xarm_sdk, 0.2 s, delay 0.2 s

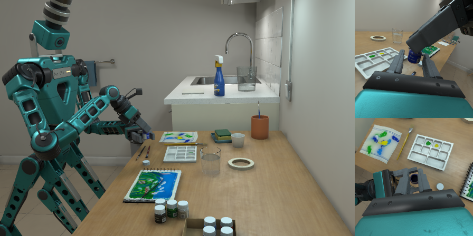R 484 -89 123, 55 36 -76, 55 -83 0, 24. L 482 -91 80, 62 -78 0, -78 -62 0, 48. Camera 796 -1256 451, -15 96 -24, 99 14 -5
right.set_servo_cartesian([483.6, -89.1, 122.7, 179.8, -40.9, 33.8])
right.set_gripper_position(215)
left.set_servo_cartesian([482.0, -91.4, 80.1, -118.7, -89.9, -112.7])
left.set_gripper_position(438)

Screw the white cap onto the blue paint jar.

right.set_servo_cartesian([483.7, -89.1, 122.8, 179.8, -40.9, 33.8])
right.set_gripper_position(174)
left.set_servo_cartesian([482.0, -91.4, 80.5, -134.4, -89.9, -97.0])
left.set_gripper_position(61)
